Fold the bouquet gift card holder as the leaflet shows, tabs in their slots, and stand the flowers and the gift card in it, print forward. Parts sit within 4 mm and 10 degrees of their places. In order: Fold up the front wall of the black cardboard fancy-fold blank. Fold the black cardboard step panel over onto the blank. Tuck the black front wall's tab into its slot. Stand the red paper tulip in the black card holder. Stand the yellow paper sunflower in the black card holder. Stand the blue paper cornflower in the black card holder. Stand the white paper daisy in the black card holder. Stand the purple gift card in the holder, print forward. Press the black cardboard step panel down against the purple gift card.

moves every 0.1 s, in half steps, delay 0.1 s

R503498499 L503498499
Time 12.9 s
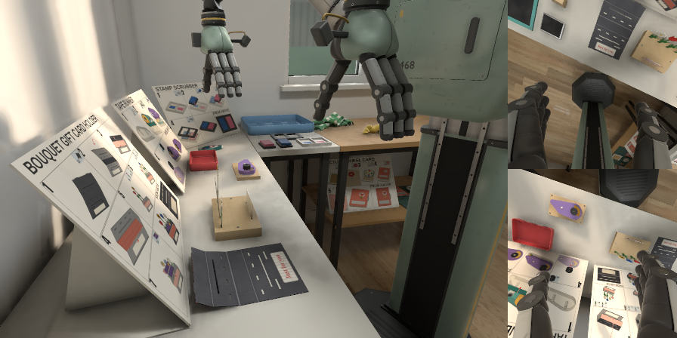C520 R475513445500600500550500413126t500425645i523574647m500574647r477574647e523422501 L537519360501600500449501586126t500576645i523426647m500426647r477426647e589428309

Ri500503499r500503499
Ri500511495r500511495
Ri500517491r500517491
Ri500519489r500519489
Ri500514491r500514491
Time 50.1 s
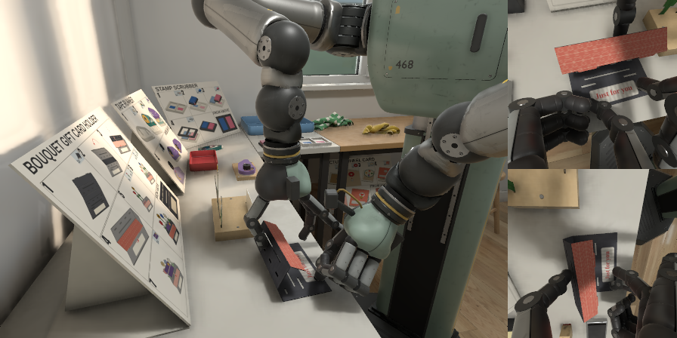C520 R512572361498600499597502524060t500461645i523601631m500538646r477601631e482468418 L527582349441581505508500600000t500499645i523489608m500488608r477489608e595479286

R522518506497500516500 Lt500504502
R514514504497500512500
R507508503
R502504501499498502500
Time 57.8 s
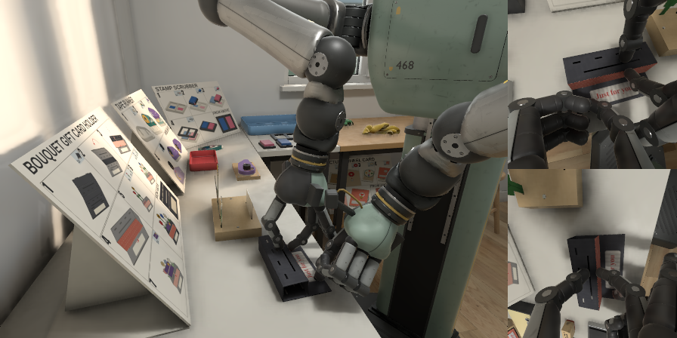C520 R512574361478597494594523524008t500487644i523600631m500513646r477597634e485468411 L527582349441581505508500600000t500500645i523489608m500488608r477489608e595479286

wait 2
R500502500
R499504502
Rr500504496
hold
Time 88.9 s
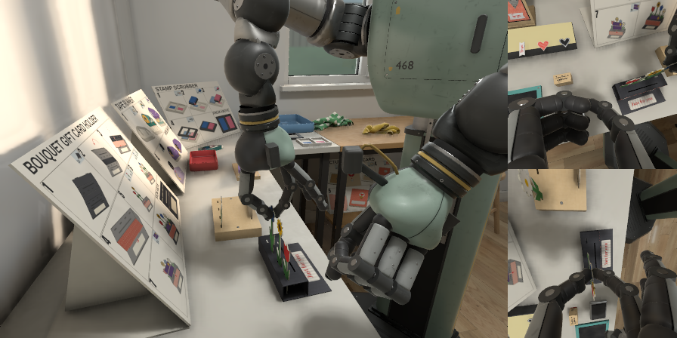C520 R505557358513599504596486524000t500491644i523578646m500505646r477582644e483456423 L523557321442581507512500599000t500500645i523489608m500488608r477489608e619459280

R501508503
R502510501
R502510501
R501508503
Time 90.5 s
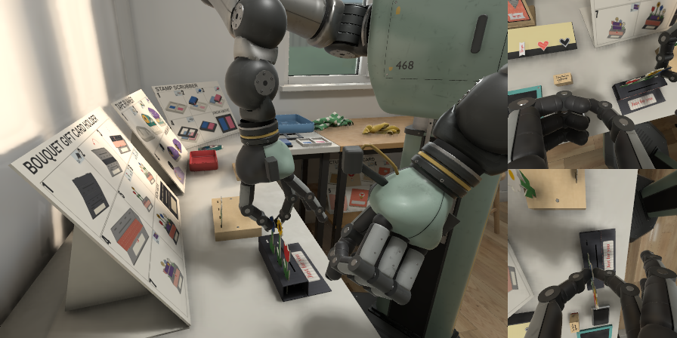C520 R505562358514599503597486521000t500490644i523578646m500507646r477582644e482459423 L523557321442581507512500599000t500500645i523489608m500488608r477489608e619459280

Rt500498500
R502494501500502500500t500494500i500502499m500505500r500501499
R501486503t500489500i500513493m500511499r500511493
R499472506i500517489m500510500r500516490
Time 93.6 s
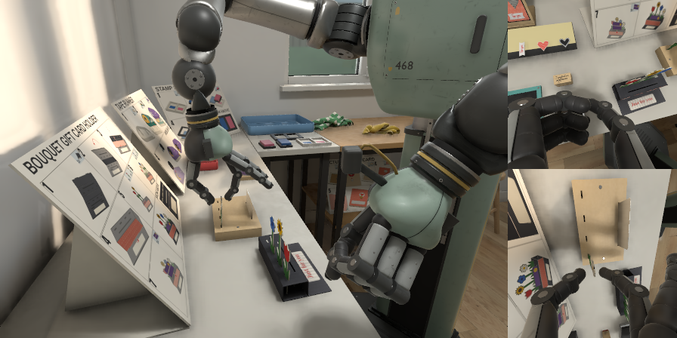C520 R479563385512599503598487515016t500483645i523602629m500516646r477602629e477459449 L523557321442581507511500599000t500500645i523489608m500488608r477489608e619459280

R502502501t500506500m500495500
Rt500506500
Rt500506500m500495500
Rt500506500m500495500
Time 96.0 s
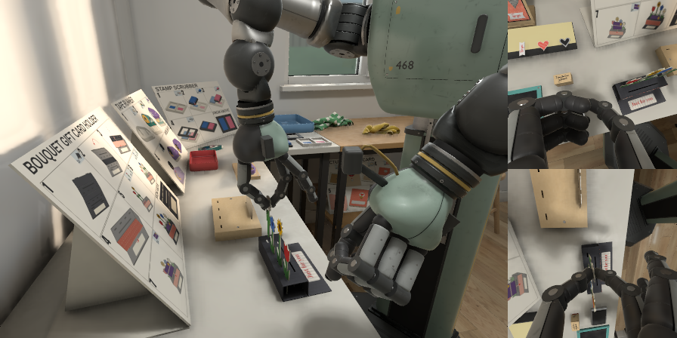C520 R503556367512599504596487523000t500494645i523582643m500508646r477577645e480457431 L523557321442581507512500599000t500500645i523489608m500488608r477489608e619459280

hold
hold
Ri500498501
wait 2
R500498500499500502500
R498496499498500504500
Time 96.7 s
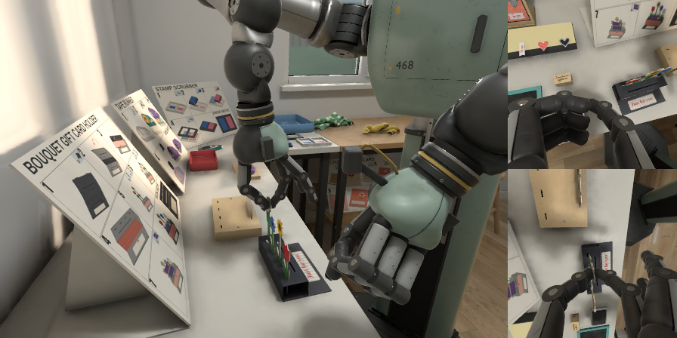C520 R503556367512599503596487523000t500494645i523578645m500508646r477577645e480457432 L523557321442581507512500599000t500500645i523489608m500488608r477489608e619459280

hold
hold
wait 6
R501500503
R500502504
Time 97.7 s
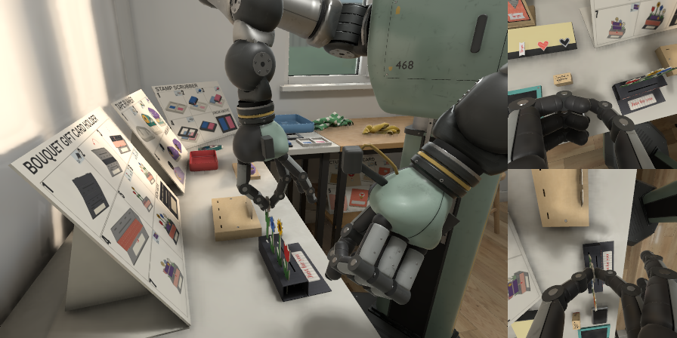C520 R503556367511599503597489523000t500494645i523578645m500508646r477577645e480457432 L523557321442581507512500599000t500500645i523489608m500488608r477489608e619459280

R501506503
R502510501
R502510501
R501510503
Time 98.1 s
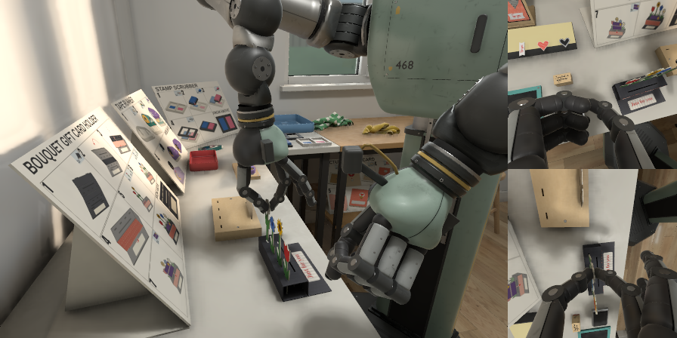C520 R503558367511599503597489523000t500494645i523578645m500508646r477577645e479458431 L523557321442581507512500599000t500500645i523489608m500488608r477489608e619459280

R501508503
R502508501
R502508501
R502510501
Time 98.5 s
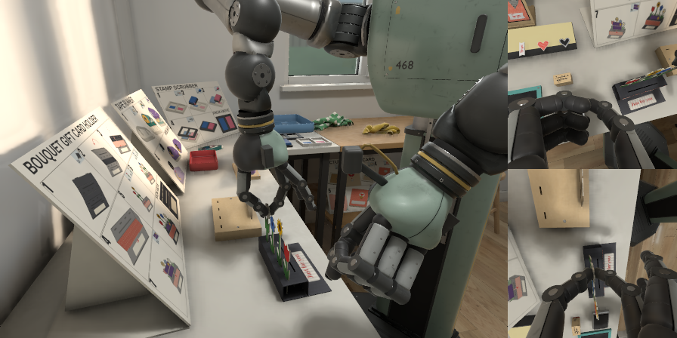C520 R503560367511599503597489523000t500494645i523578645m500508646r477577645e479460431 L523557321442581507512500599000t500500645i523489608m500488608r477489608e619459280

R502510501e502502490
R501510503
R501508503499500502500
R501510503
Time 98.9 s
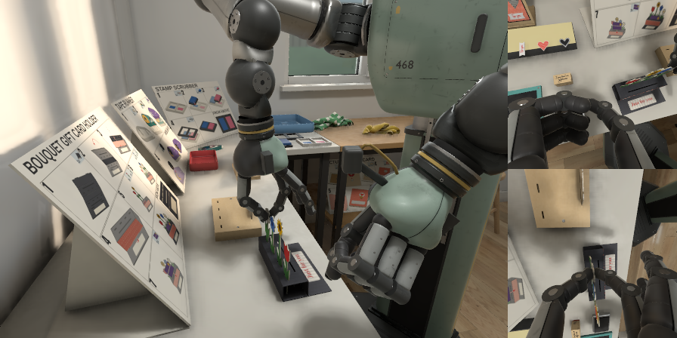C520 R503563367510599503597489523000t500494645i523578645m500508646r477577645e479460430 L523557321442581507512500599000t500500645i523489608m500488608r477489608e619459280

R502508501
R502508501
R502508501
R502508501
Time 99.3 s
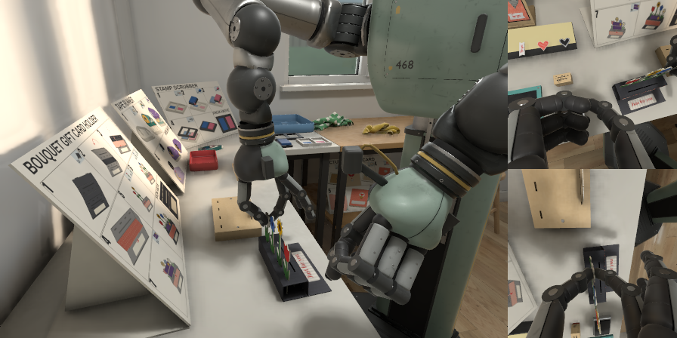C520 R503565367510599503597490523000t500494645i523578645m500508646r477577645e479461430 L523557321442581507512500599000t500500645i523489608m500488608r477489608e619459280

hold
hold
hold
R501498503500502500500t500505498m500493497
R501498503500504500500t500501500m500499500
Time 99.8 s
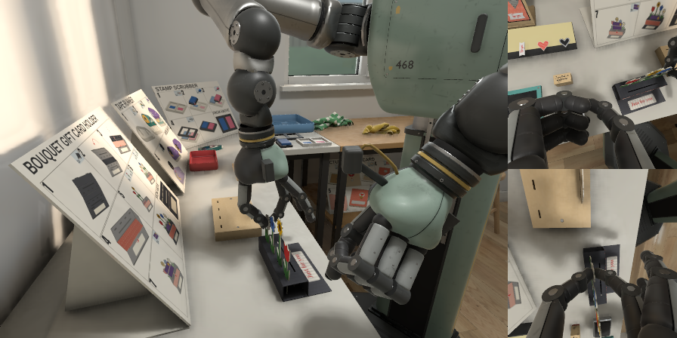C520 R503566367510599503597490523000t500494645i523578645m500508646r477577645e479462429 L523557321442581507512500599000t500500645i523489608m500488608r477489608e619459280

R502498501500504500500t500499500m500501500
hold
R501500503500502500500t500499499m500500499
R501498503t500498499m500501499
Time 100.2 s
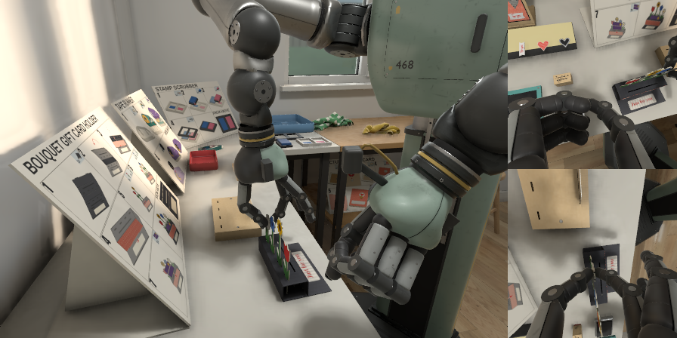C520 R503566367510599503597489520000t500492645i523578645m500510647r477577645e479462430 L523557321442581507512500599000t500500645i523489608m500488608r477489608e619459280

R502490501t500494500i500502499m500504500r500502499
R501480503t500488500i500513493m500509500r500512494
R500464509t500488500i500516491m500509500r500517491
R497456521t500492500i500516490m500506500
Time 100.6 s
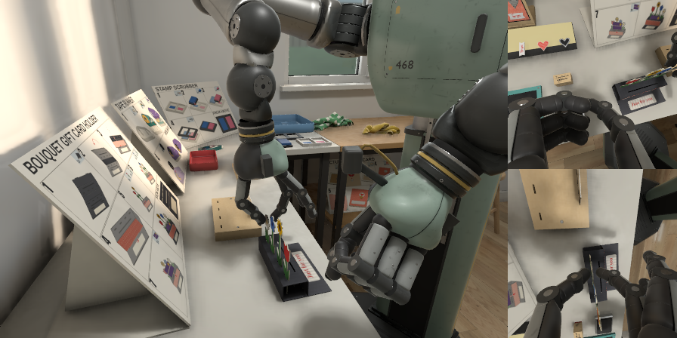C520 R503561367510599502597489520015t500484645i523587640m500516646r477587641e479460431 L523557321442581507512500599000t500500645i523489608m500488608r477489608e619459280

R492470549501496498500i500513491m500502500r500513491
R488494578502494496500i500510492r500509493
R482510591r500508493e489504581
R480514590501502498500e491508584
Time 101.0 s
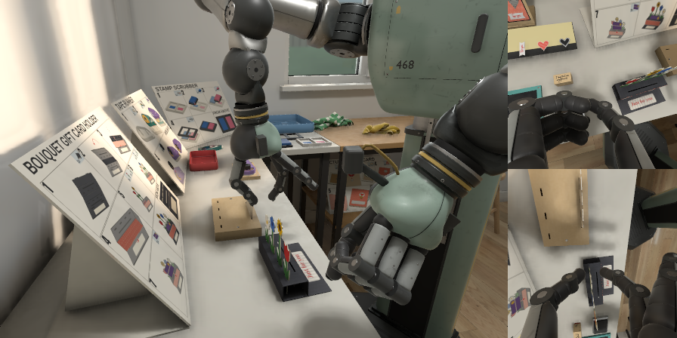C520 R500559382512599503597488523021t500480645i523600632m500519646r477600632e477458446 L523557321442581507512500599000t500500645i523489608m500488608r477489608e619459280

R479514587500506500500i500504497e496512584
R477514586500506500500i500503498e499514586
R477514586500506500500i500504497
R478514580500506500500i500501499
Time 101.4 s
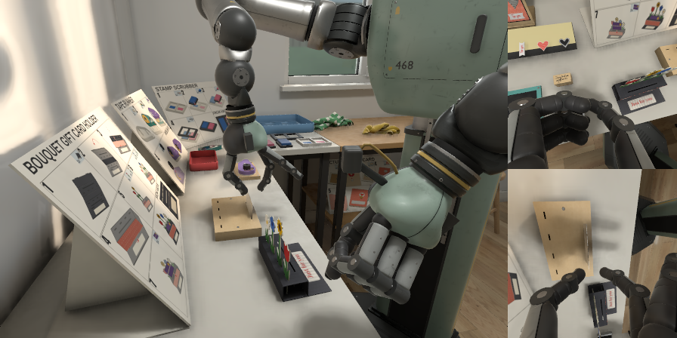C520 R495562400512599502597488518021t500480645i523602630m500519646r477602629e477461465 L523557321442581507512500599000t500500645i523489608m500488608r477489608e619459280

R488508550
R496502518502502501500
hold
hold
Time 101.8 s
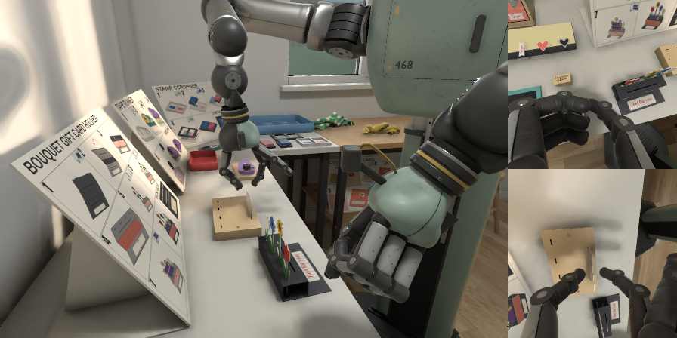C520 R493564407512599502598488517021t500480645i523602629m500519646r477602629e478463472 L523557321442581507511500599000t500500645i523489608m500488608r477489608e619459280

hold
hold
hold
hold
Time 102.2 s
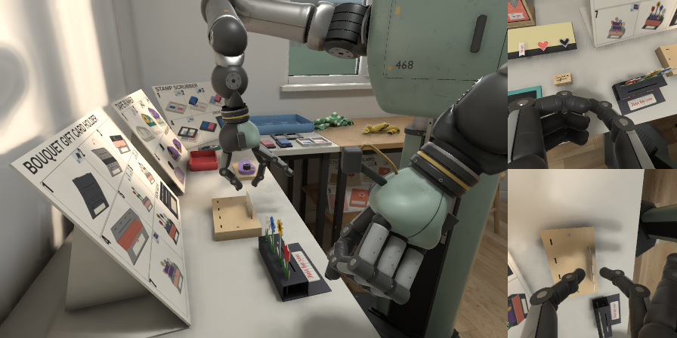C520 R493564407512599502598488516021t500480645i523602629m500519646r477602629e478463472 L523557321442581507512500599000t500500645i523489608m500488608r477489608e619459280

R503498499
hold
hold
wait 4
R502508501
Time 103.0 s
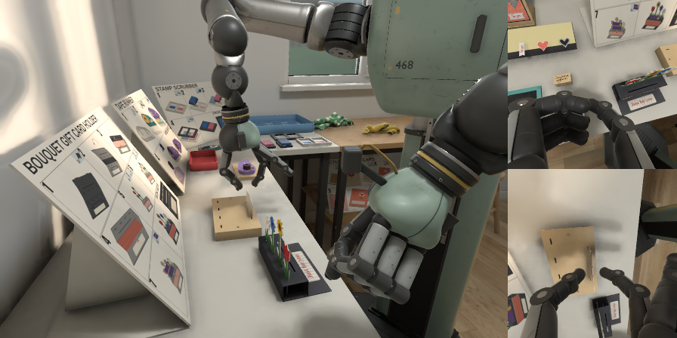C520 R493564407512599502598488516021t500480645i523602629m500519646r477602629e478463472 L523557321442581507512500599000t500500645i523489608m500488608r477489608e619459280

R504518502
R504520502
R502520501t500502500m500499500
R502520501t500505500m500496500
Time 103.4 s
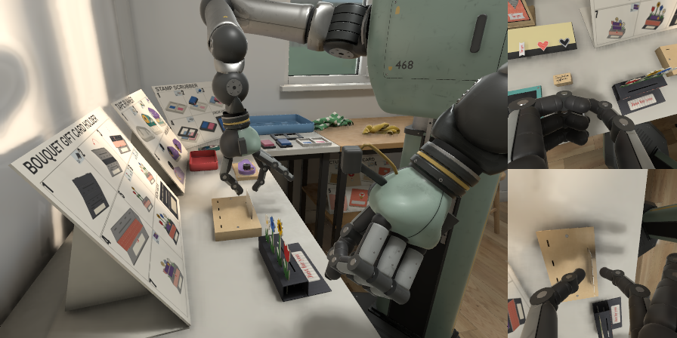C520 R493568407512599503598488516021t500480645i523602629m500518646r477602629e477465471 L523557321442581507512500599000t500500645i523489608m500488608r477489608e619459280

R504518502498500499500
R502512501t500505500m500496500
Rt500505500m500496500
Rt500505500m500496500
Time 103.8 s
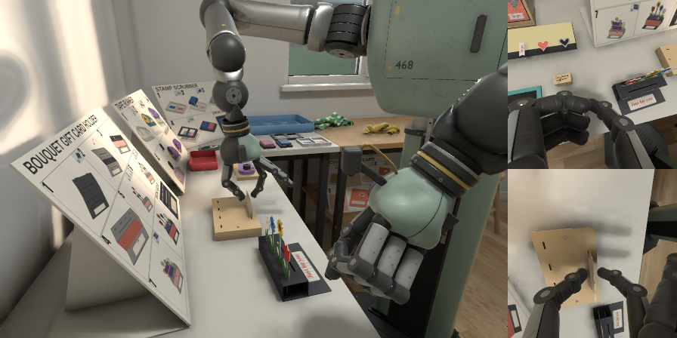C520 R493571407513599502598487517011t500486645i523602629m500514646r477602629e477467471 L523557321442581507512500599000t500500645i523489608m500488608r477489608e619459280

Rt500505500m500496500
Rt500505500m500496500
Rt500505500m500496500
Rt500505500m500496500
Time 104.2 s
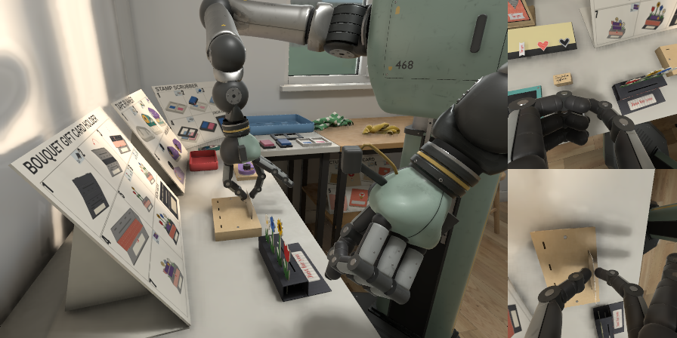C520 R493571407513599502598487517001t500491645i523602629m500510646r477602629e477467471 L523557321442581507512500599000t500500645i523489608m500488608r477489608e619459280

Rm500496500
Rt500501500m500499500
Rt500503498i500499501m500494497r500499501
R502494501t500507496i500495504m500489494r500495504 L503502504
R502480501t500509495i500494505m500486493r500494505 L508514521500500504500
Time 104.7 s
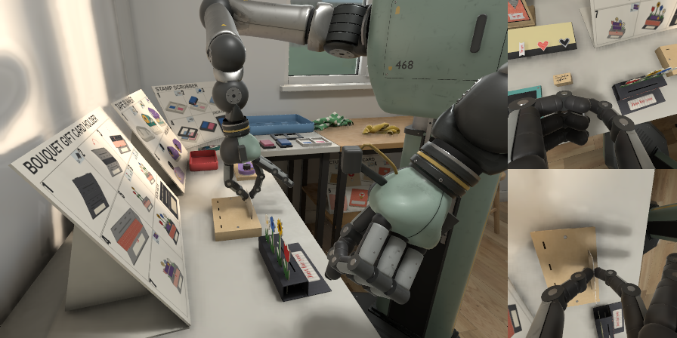C520 R493571407513599502598487517000t500493645i523602630m500508646r477602629e477467471 L523557321442581507511500599000t500500645i523489608m500488608r477489608e618459280

R505464498i500494505r500494505 L514528540501502507500
R518464484498498508500i500494505r500494505e502474481 L517536548501502507500
R533472467496496518500i500494505r500494505 L516536550501500507500
R550482450494494526500i500493505r500493505 L516538550501500507500
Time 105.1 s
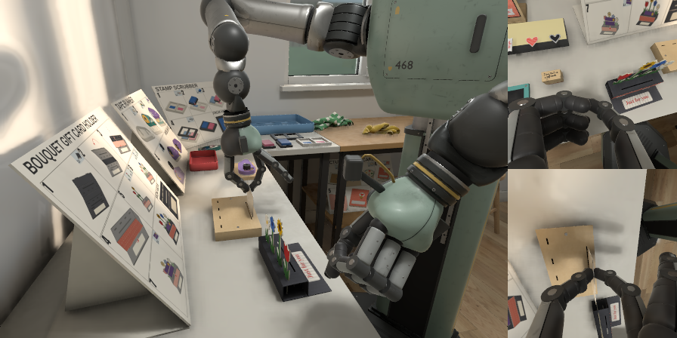C520 R496565404508600501598492518000t500494644i523595635m500507646r477595635e477462468 L525564330439579508512500599000t500500645i523489608m500488608r477489608e615467279

R559488440493494530500r500493504 L515536547501500507500e475536501
R564490435492494532500r500493504 L515538547501500507500e475544501
R559492435493494530500i500497502r500493504 L514536544501500507500e479548501
R549496433493494523500i500496502r500493504 L508534535
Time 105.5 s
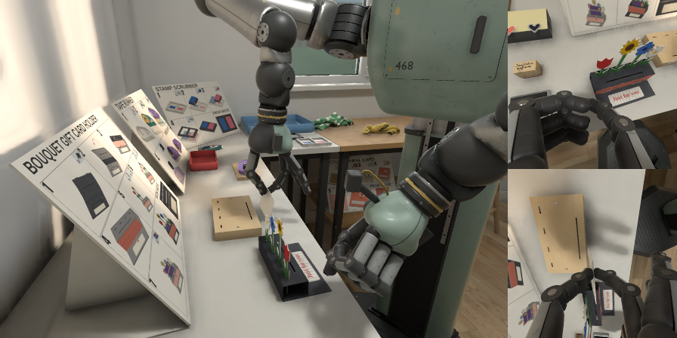C520 R507562391486599496596515522000t500494644i523589640m500507646r477587641e478456439 L528572340435576508512500599000t500500645i523489608m500488608r477489608e610476279

R537500431496496514500 L501532522500500504500
R523500427 L495530515
R514504423499500502500i500496502r500497501e527502429 L494528513
R510506423 L497520507
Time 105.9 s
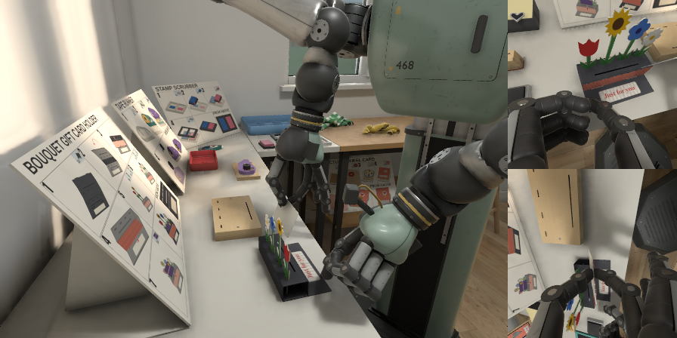C520 R514562375477597493594524523000t500494644i523585642m500507646r477581644e485456419 L528579344433574508512500599000t500500645i523489608m500488608r477489608e607483280

R511506430i500496502r500497501 L499512502
R509504449 L502508501
R505504471i500497501 L501506503
L501504503
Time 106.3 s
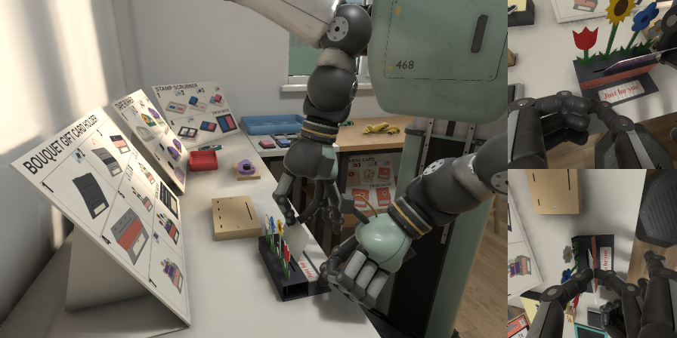C520 R515564361477597494594524523000t500494644i523581644m500507646r477578645e488457410 L528582345433574508512500599000t500500645i523489608m500488608r477489608e606485281

Ri500497501
hold
Lt500501501
hold
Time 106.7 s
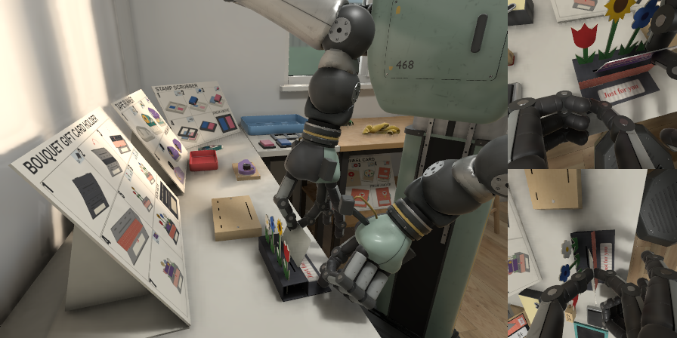C520 R516564361477597493594524523000t500494644i523578645m500507646r477578645e488458410 L528582345433574508512500599000t500499645i523489608m500488608r477489608e607485281

hold
hold
Lt500501502
hold
R499498502
Lt500502501
hold
Lt500503501
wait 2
R497498501501500498500
R493498501502502496500
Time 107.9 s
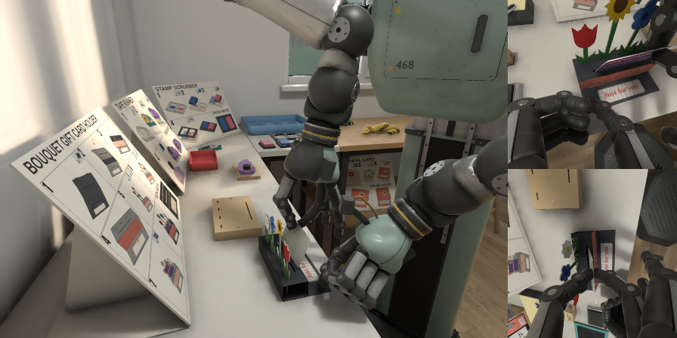C520 R515564361477597493594524523000t500494644i523578645m500507646r477578645e488458410 L528582345433574508512500599000t500499645i523489608m500488608r477489608e607485281

R493498501 Lt500503501
hold
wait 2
Lt500503502
hold
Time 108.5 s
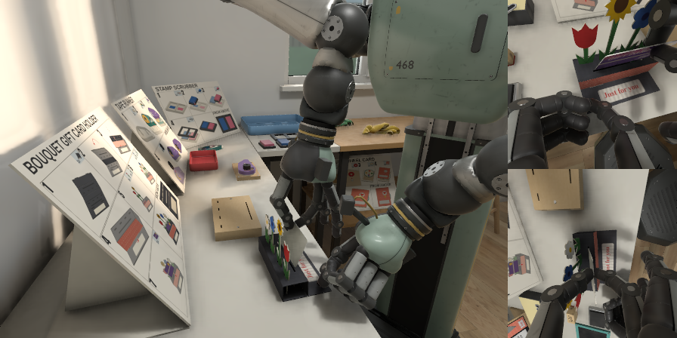C520 R514564361478597494595522523000t500494644i523578645m500507646r477578645e487458411 L528582345433574508512500599000t500500645i523489608m500488608r477489608e607485281

hold
R501500503
R500500504499498497500
R500502504
R499506502
R497510501
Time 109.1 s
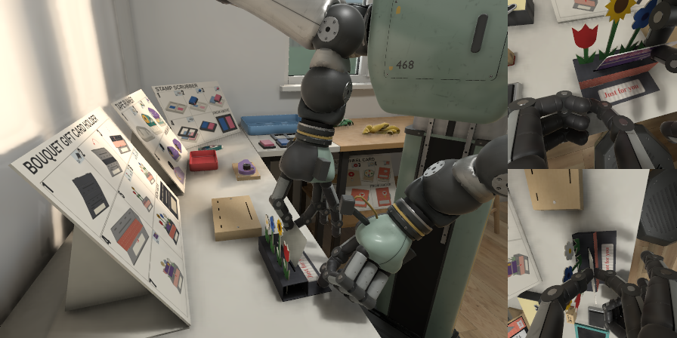C520 R514565361480598494595521523000t500494644i523578645m500507646r477578645e487458412 L528582345433574508512500599000t500500645i523489608m500488608r477489608e607485281

R498510499499500502500
R500510500497500505500
R500508500497500507500
R501510503498500508500
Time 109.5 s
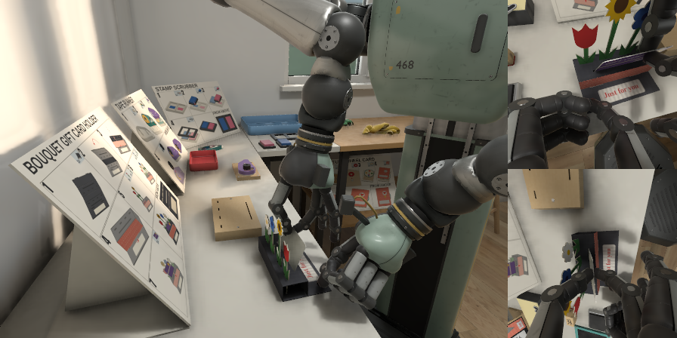C520 R514567361477597493594525523000t500494644i523578645m500507646r477578645e487460410 L528582345433574508512500599000t500500645i523489608m500488608r477489608e607485281

R501510503498500510500
R501510503498500510500
R499510502498500510500
R499510502498500510500
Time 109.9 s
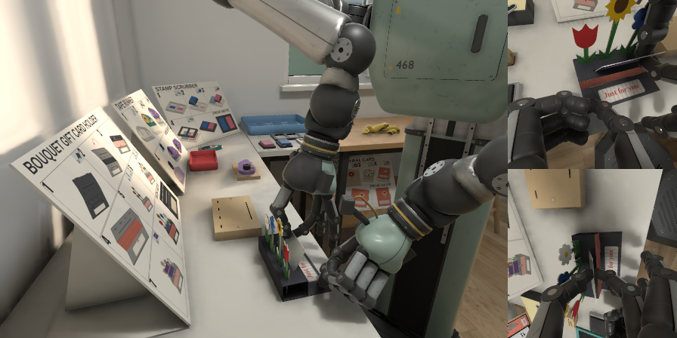C520 R513569361470595491592532523000t500494644i523578645m500507646r477578645e490461406 L528582345433574508512500599000t500500645i523489608m500488608r477489608e607485281

R499510502498500510500
R500508500497500507500
hold
hold
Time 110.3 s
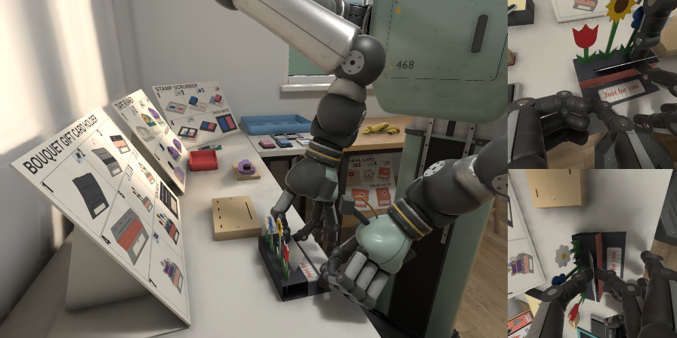C520 R513571360465593490590537522000t500494644i523578645m500507646r477578645e491462403 L528582345433574508512500599000t500500645i523489608m500488608r477489608e607485281

hold
R499500502t500504498m500493497
Rt500501500m500499500
Rt500499500m500501500
R501500503
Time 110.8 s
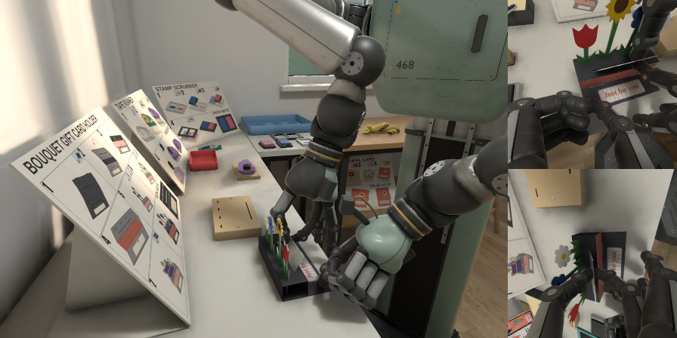C520 R513571360465593490590537522000t500493645i523578645m500508646r477578645e491463403 L528582345433574508512500599000t500500645i523489608m500488608r477489608e607485281

R501498503t500499499m500501499
R503494504t500499500e506492496
R505488503t500494500i500502499m500505500r500502499e511480494
R508486506t500492500i500512494m500506500r500512494e511476496
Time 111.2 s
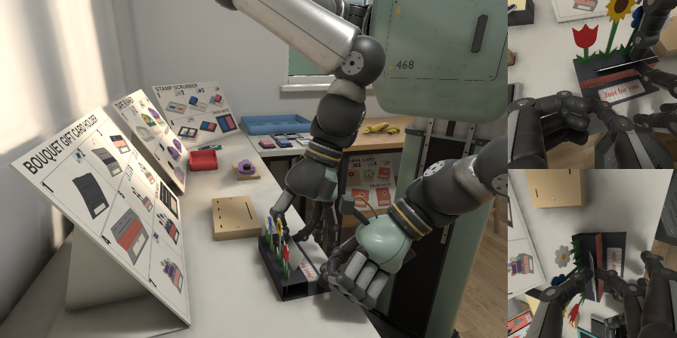C520 R513571361465593490590537522000t500492644i523578645m500510646r477578645e492460403 L528582345433574508512500599000t500500645i523489608m500488608r477489608e607485281

R509486518503500499500i500514492m500505501r500514492e512470499
R505488531504500497500i500514492m500502501r500514492e502476510
R498496546503500493500t500498501i500513491r500513491 L501494503
R493508552503500488500i500511492r500511492 L500484504499498497500
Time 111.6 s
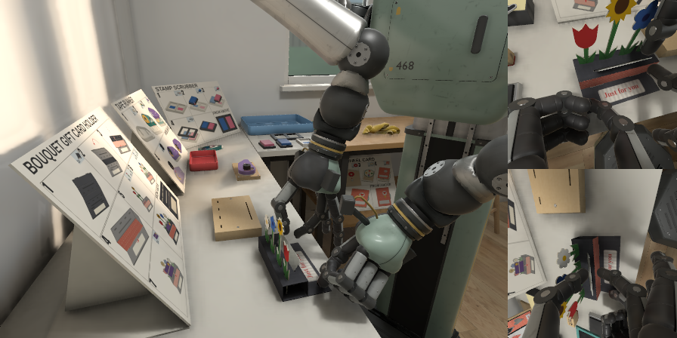C520 R515568365466594491591535523013t500485644i523592637m500515647r477592637e492456406 L528582345433574508512500599000t500500645i523489608m500488608r477489608e607485281

R493522539502502490500i500508493r500508493 L495476511500490496500t500501500
R496532522r500505496e475536519 L494472517500482491500t500499499
R501528507501500498500 L492476521500476491500t500498499
R501520503i500502499 L488476521500476491500
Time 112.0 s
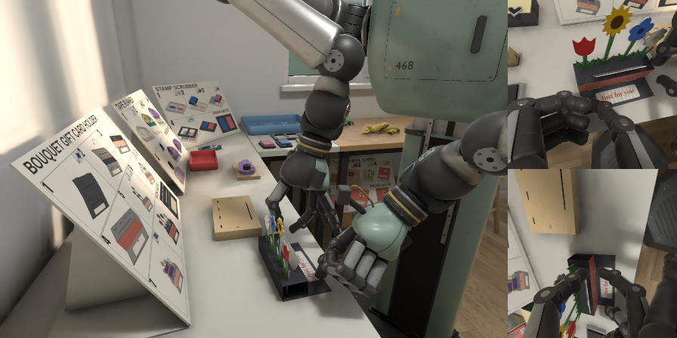C520 R513574372472596493593529522013t500484645i523601630m500515647r477602630e487461410 L527578347436577503503500600000t500502646i523489608m500488608r477489608e598480284

L485482522499484493500
R502502501 L482490520499494497500
Rt500499500 L479496521
R502502501 L480498519
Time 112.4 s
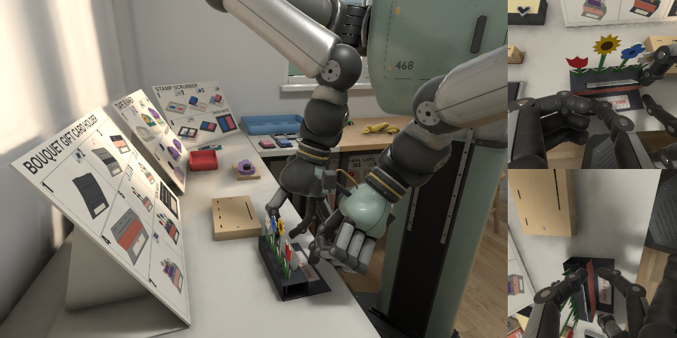C520 R513575372472596493593529523013t500484645i523603629m500515647r477603629e487462410 L523575351438579497494500600000t500500645i523489608m500488608r477489608e588478290

L487498514
L497498505
hold
hold
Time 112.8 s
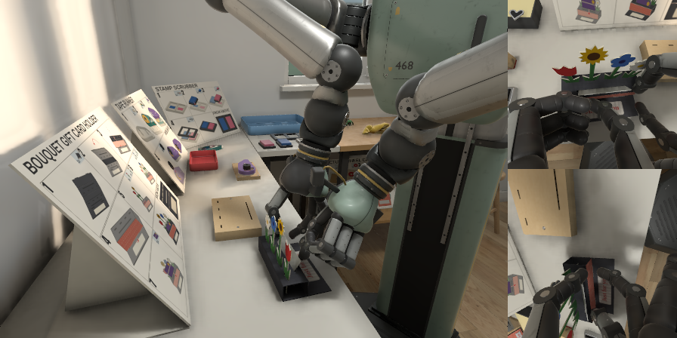C520 R513575372471596493593529523013t500484645i523603629m500515647r477603629e487462410 L521575353438579496494500600000t500500645i523489608m500488608r477489608e586479292

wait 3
R502504501 L494500499500498500500
L488502497
L490502498
R500506500 L494498499
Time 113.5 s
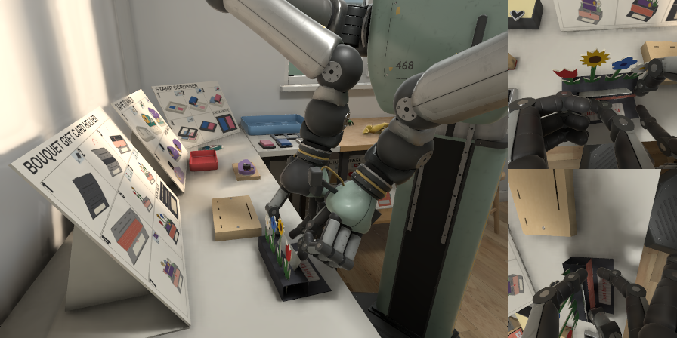C520 R513575372471596493593530523014t500484645i523603629m500515647r477603629e487462410 L519575352439579496493500600000t500500645i523489608m500488608r477489608e585479292

L496496500
L496494500e494488504
L496492498e495486502
L496492498e498492499
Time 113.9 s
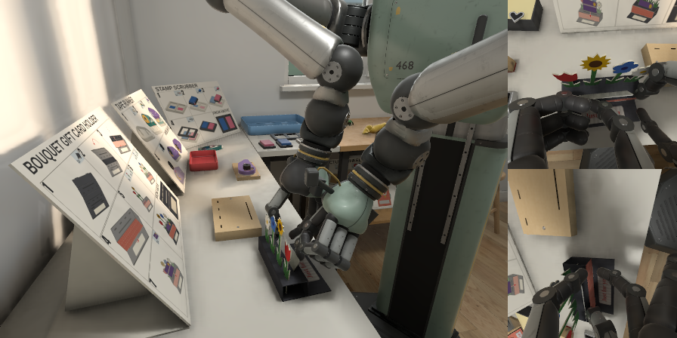C520 R513575372471595493593530523013t500484644i523603629m500515647r477603629e487462410 L518574352439579496493500600000t500500645i523489608m500488608r477489608e584477293

L498494499498500499500e497498501
Rt500500501 L497494501
L496494500
L496494500
